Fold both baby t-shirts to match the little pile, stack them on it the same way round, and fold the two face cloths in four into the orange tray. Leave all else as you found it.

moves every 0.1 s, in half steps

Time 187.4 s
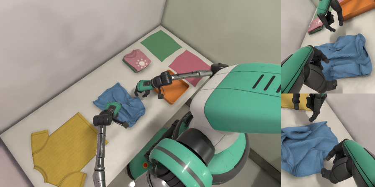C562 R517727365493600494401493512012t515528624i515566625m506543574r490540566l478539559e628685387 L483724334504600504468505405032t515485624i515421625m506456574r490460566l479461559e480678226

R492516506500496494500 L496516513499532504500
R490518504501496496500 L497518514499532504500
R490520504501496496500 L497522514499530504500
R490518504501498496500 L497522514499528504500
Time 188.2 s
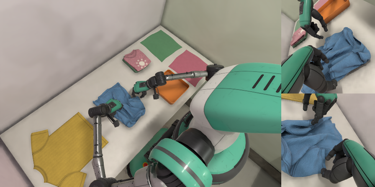C562 R514733366499600495400500508012t515528624i515566625m506543574r490540566l478539559e622687387 L482732339500600500437501423032t515485624i515421625m506456574r490460566l479461559e478683240

hold
hold
hold
R500506500 L501508501
R500514500 L501516501
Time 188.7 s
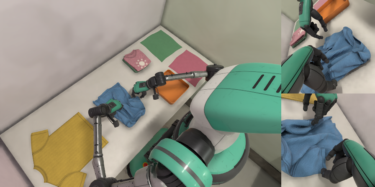C562 R514734366499600495400500508012t515528624i515566625m506543574r490540566l478539559e622687387 L482733339500600501437501423032t515485624i515421625m506456574r490460566l479461559e479683240

R500518497 L501520501
R500516497 L501518501
R501516499 L501518501
R500516500 L500518503
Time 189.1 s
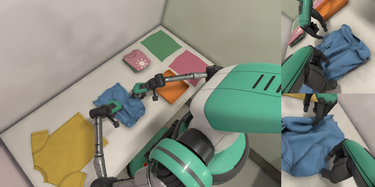C562 R514738366499600495400500508012t515528624i515566625m506543574r490540566l478539559e622689386 L482737339500600501437501423032t515485624i515421625m506456574r490460566l479461559e479685241

R500516500 L500518503
R499516499 L501518501
L501512501
hold
